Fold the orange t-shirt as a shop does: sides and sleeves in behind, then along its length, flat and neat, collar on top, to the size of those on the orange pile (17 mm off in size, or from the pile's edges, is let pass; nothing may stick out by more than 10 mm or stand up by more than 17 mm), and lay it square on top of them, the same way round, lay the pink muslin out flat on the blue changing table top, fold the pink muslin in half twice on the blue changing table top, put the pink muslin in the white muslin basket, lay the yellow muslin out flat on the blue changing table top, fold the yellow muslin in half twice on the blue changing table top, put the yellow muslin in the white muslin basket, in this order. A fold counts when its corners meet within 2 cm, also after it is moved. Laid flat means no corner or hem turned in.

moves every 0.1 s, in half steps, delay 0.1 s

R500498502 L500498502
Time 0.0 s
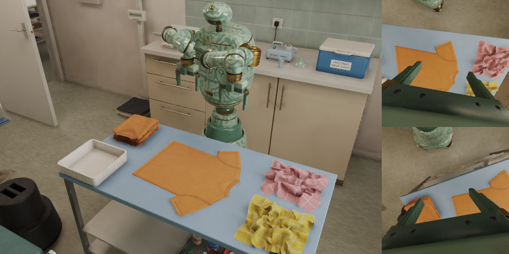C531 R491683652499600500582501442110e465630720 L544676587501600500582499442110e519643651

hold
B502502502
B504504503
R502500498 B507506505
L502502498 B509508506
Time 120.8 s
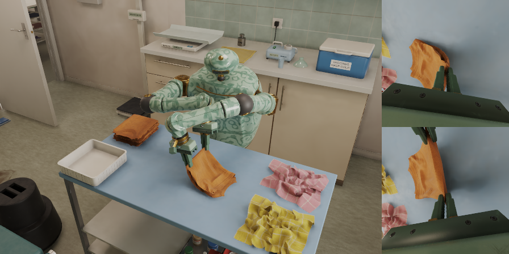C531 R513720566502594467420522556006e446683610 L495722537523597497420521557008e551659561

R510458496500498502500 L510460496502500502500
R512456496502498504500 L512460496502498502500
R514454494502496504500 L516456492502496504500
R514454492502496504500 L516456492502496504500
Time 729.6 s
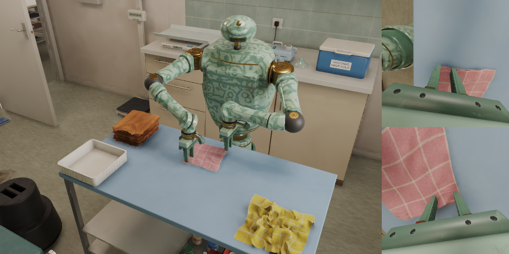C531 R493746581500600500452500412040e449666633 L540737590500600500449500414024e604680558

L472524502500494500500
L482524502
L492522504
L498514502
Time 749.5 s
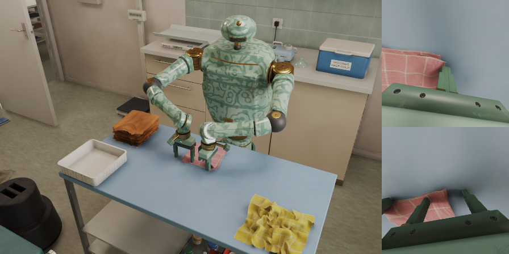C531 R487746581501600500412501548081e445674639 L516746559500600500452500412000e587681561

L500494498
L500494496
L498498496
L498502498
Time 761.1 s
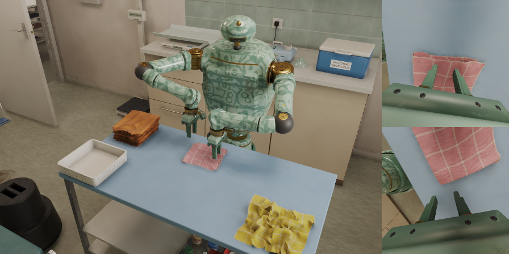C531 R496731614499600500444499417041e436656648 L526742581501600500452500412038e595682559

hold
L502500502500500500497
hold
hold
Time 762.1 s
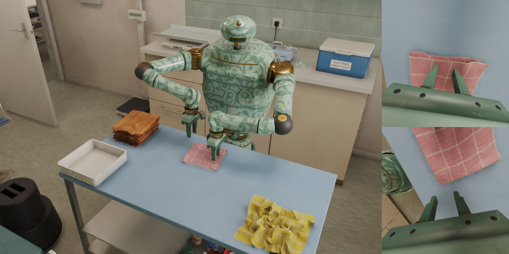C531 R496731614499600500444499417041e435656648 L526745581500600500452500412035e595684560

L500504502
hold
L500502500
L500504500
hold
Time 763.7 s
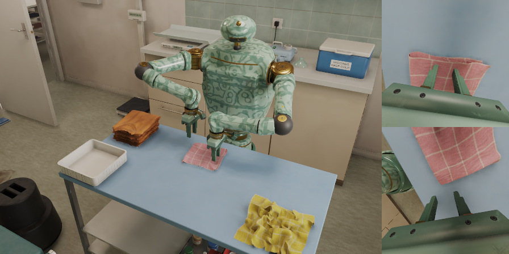C531 R496731614499600500444499417041e435656648 L526746582500600500452500412035e595684560

L506504508
L506504508
L508502508
L508502508
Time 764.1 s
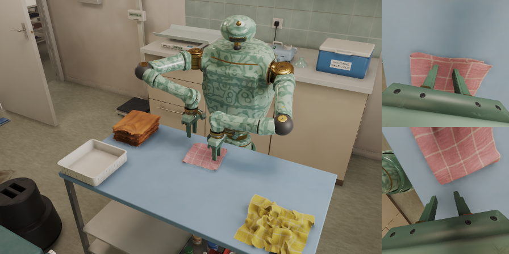C531 R496731614499600500444499417041e435656648 L527746583500600500452500412035e595685560

L506504506
L504504506
hold
hold
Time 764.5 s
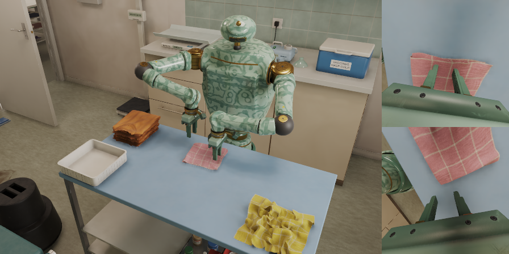C531 R496731614499600500444499417041e435656648 L528746583500600500452500412035e596685560

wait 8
L504502506
L506502508
L506504508
L506504508
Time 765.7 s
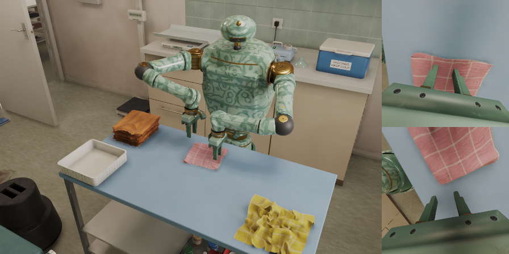C531 R496731614499600500444499417041e435656648 L528746584500600500452500412035e596685560

L506502508
L506504508
hold
hold
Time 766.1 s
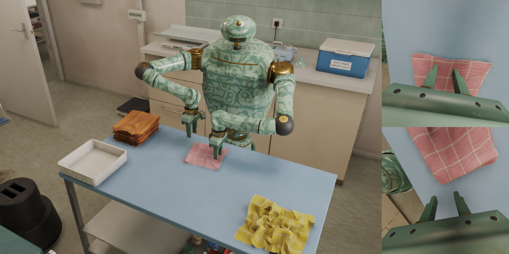C531 R496731614499600500444499417041e435656648 L529746585500600500452500412035e596685560

hold
L500498500500500500500
L502488502
L504478504502500500503
L508470504
L512468506500500498503
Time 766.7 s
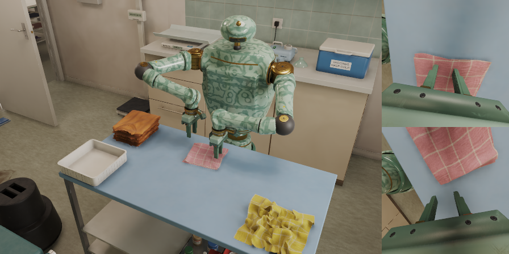C531 R496731614499600500444499417041e435656648 L529743585500600500452500412037e596684560

L524472516
L534478526500500500503
L536486532
L532494530
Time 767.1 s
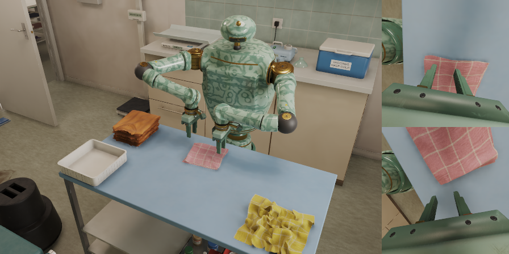C531 R496731614499600500444499417041e435656648 L534738588500600500452500412043e599681558

L526500528
L520500524
L512500514
hold
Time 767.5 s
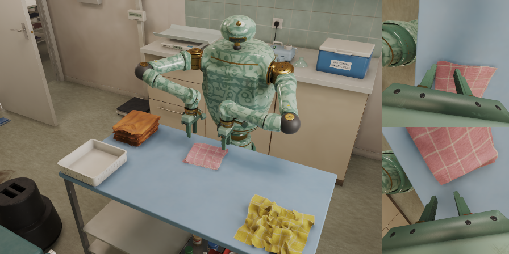C531 R496731614499600500444499417041e435656648 L539737594500600500452500412043e602682558

hold
hold
R510504498498494498500 L500500504498494500500
R520510496496486494497 L502502508496490500497
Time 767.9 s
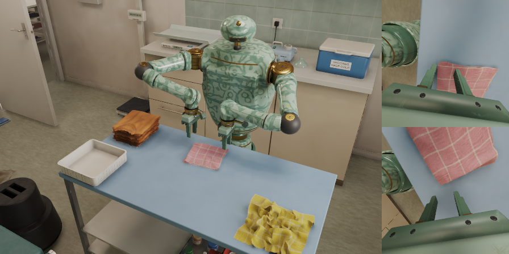C531 R496731613500600500445499417041e435656648 L540737595500600500452500412043e602682558

R528516494494480492500 L504504510496486502500
R528520494492478492500 L504508510496482502500
R528524494492480496500 L504510510496484502500
R524526494494482498500 L504512510496488502497
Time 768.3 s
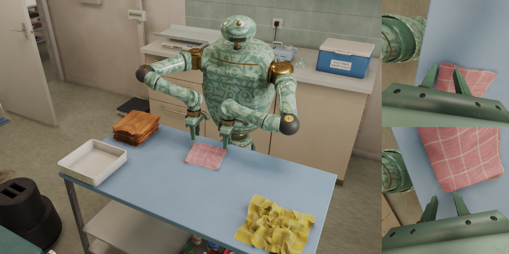C531 R502735612505600496457498410038e437659647 L540739597499600497463497407040e601684559

R518526494496486500500 L504516508
R514522496496490500500 L502516508498498500500
R508512500498494500500
L500502502
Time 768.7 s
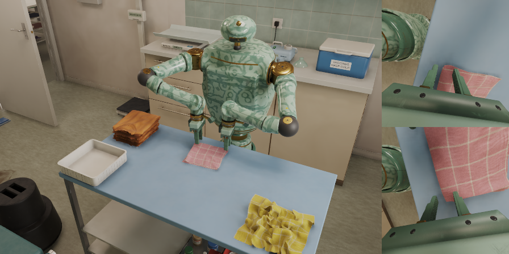C531 R505741611506600493466495406038e439663643 L541742598499600495467495406037e601686560

hold
hold
R496506500 L498504500
R492514498500500502500 L494508502
R492516500 L494512502
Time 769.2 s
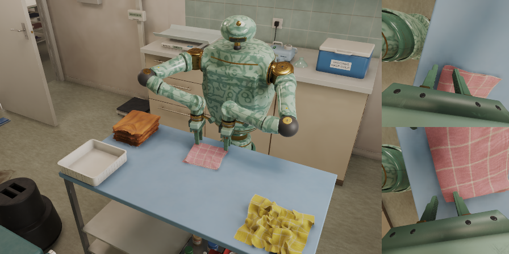C531 R505741611506600493466495406038e439663643 L541742598499600495467495406037e601687560

R496514500 L496512502
R498508500
hold
R500500502 L500500500
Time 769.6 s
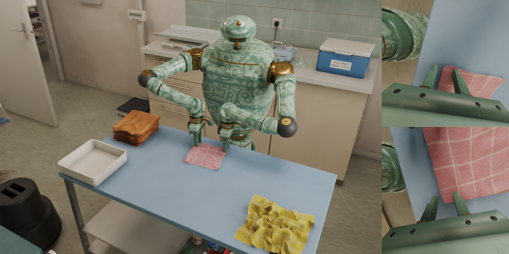C531 R504744611505600493467495406038e439665644 L540744598499600495466495406037e600688561

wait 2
R500500500
hold
R500502500 L500502500
R500504500 L500506500
L502506500
L502506500
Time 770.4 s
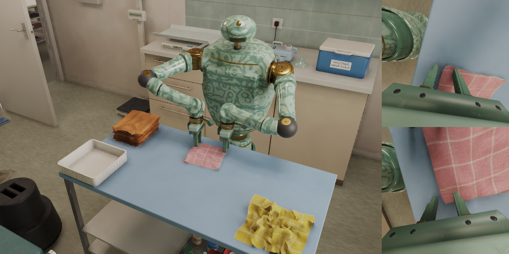C531 R504745611505600493466495406038e439665644 L540745598499600495466495406037e600688561

R502502502 L500504500
R502504502 L500506500
hold
R500502500
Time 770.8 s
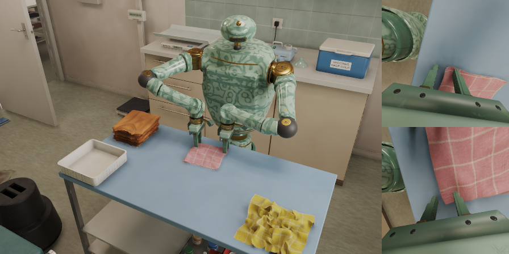C531 R504745611505600493466495406038e439666644 L540746598499600495466495406037e601689561

R500502500 L500506500502500500500
R500502500
R500504498 L500504500
R500506498
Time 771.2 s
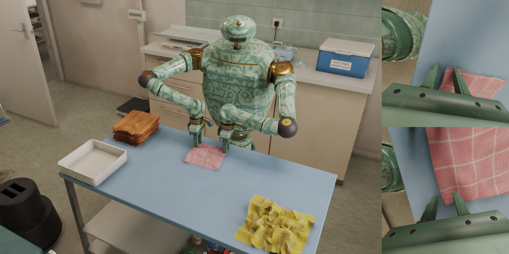C531 R504746611505600493466495406038e440666643 L540746598498600495466495406037e601689561

hold
R500504500
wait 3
R500504500500502500495 L500506500500500500497
R500504498 L500504498
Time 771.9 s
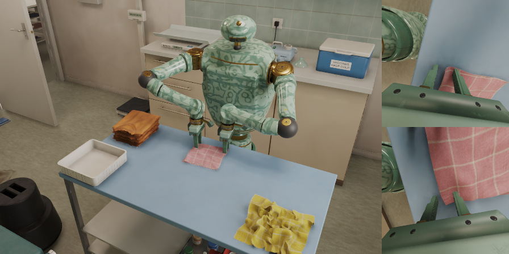C531 R504746611505600493466495406035e440666643 L540746598498600495466495406035e601689561

R498504496502500498496 L500504498502500500495
R498504494
R498504496500502498496 L500506498502500500496
R498506494500502500500 L498506496
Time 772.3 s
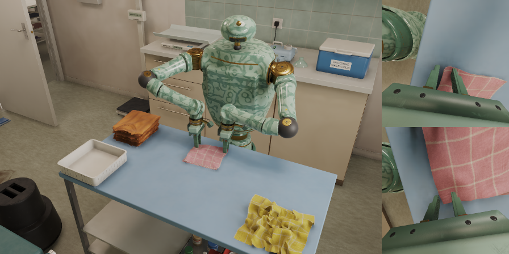C531 R504746610505600494466496406025e440666643 L539746598498600495467495406025e601689561

R498504496500500500496 L498506496500500498496
R498504494 L498504494
R498504494500500500495 L498506496502500500497
R498504494 L498506494502500500500
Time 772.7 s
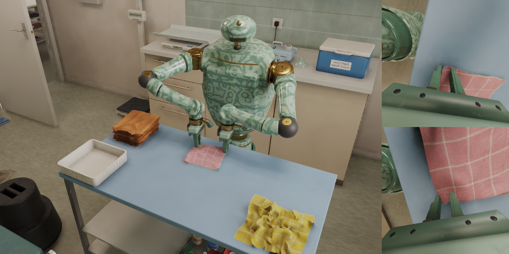C531 R504746609505600494466496406017e440666643 L539746597498600495467495406018e601689561

R498506494 L500504496
hold
R498504496
R498504496500500500500
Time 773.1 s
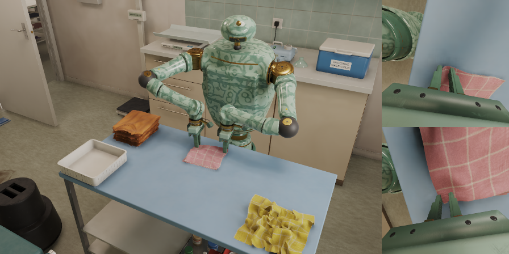C531 R504746609505600494466496406017e440666643 L539746597498600496466496406018e602689561

hold
hold
R498504498500500500504 L498504496500500500495
L498504494498500500500
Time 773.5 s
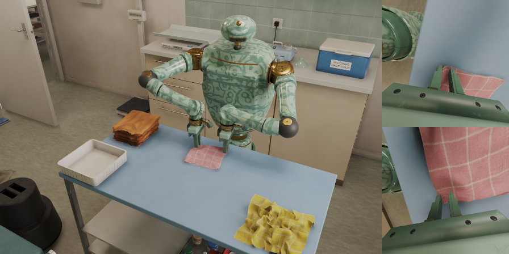C531 R504746609505600494466496406017e440666643 L539746596498600496466496406016e602689561

R500504500498498500508 L498504496498500498496
R502504504 L498504496
R502504506500500500504 L498504494500498500497
R502504506 L498504492
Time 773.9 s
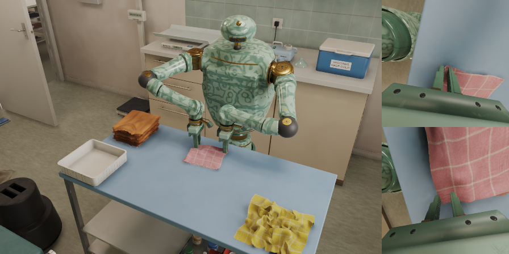C531 R504746609505600494466496406029e440666643 L539746595499600495467495406006e601688561

R502504506500500500504 L498504494500500500500
R502504506 L498504494
R502504506500500500504
R502504508
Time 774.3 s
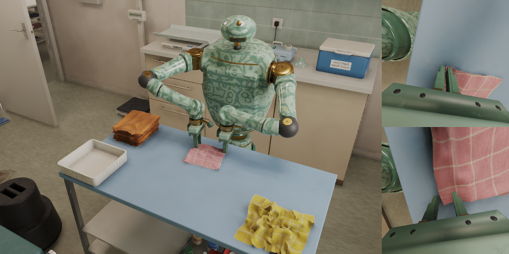C531 R504746610505600493466495406036e440666643 L538746595499600496466495406006e601688561

hold
hold
R502506506
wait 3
R500494504502498500500
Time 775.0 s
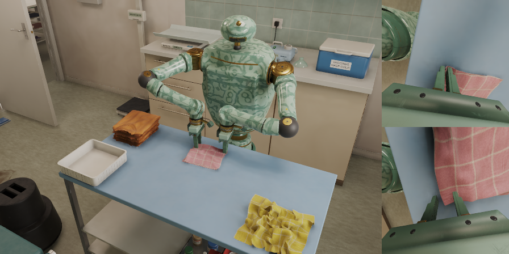C531 R504746610505600493467495406036e440666644 L538746595498600495466495406006e601688561

R500490506504498502500
R496486506504496504500
R494490508504496506500
R492496504502496506500
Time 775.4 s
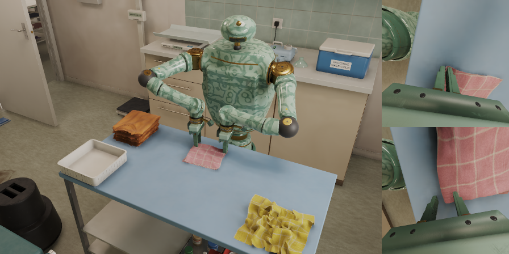C531 R503744612503600495469497405037e440665643 L538746595498600495466495406006e601688561

R494504502502496506500
R494508502
R498508500
hold
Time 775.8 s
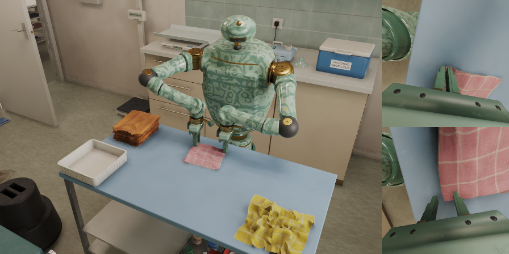C531 R502745612500600497471497404037e441664642 L538746595498600495466495406006e601688561

R500502500
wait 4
R500502500
R500504500
R500504500
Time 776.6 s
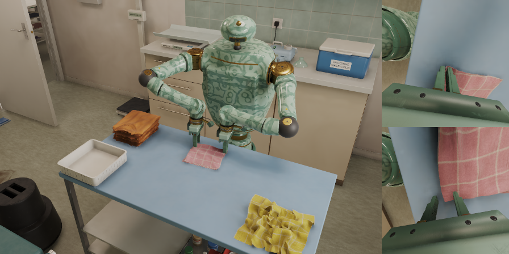C531 R502745612500600496471497404037e441664642 L538746595498600495466495406006e601688561

hold
R500502500
R500504500
hold
R500504500
hold
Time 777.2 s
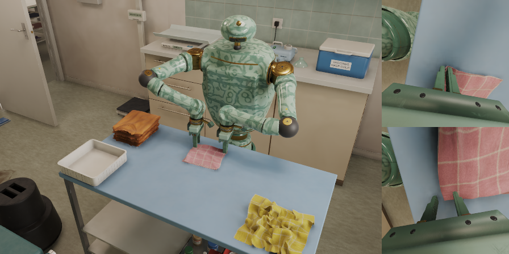C531 R502746612500600496471496404037e441664642 L538746595498600495466495406006e601688561

hold
hold
R500506500
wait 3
R498504500500498500500
R498504500500498502500
R500504498500500502496
R500504496500500502500
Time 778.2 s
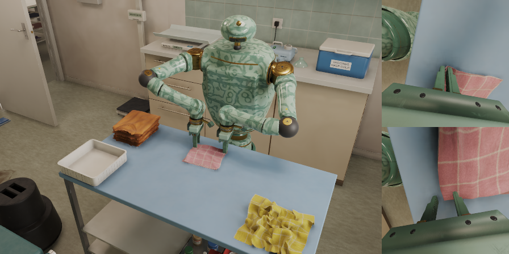C531 R502746612500600495472495404037e441664642 L538746595498600495466495406006e601688561

R498504496500500500496
R498504496500500500500
R498504498500500500496
R498504496498500502500
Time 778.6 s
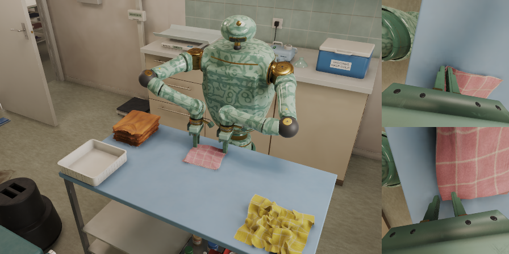C531 R502746611499600495472495404029e441664642 L538746595498600495466495406006e601688561

R498504496498500502496
R498504496
R498506496498500500494
R498504494
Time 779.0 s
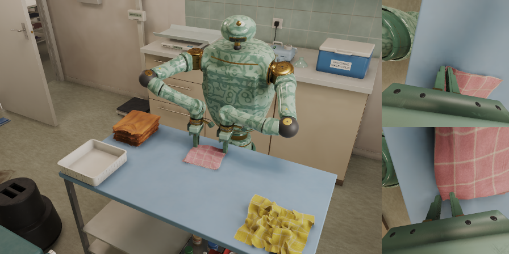C531 R502746610498600493472493404022e441664641 L538746595498600495466495406006e601688561

R498504496498500502500
R498504496
hold
R500500500500500500500 L500500500
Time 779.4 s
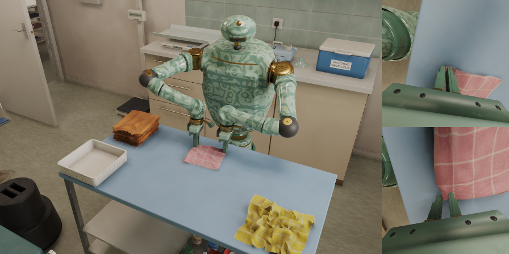C531 R502746610498600492472491404017e441664641 L538746595498600495466495406006e601688561

hold
hold
hold
hold
hold
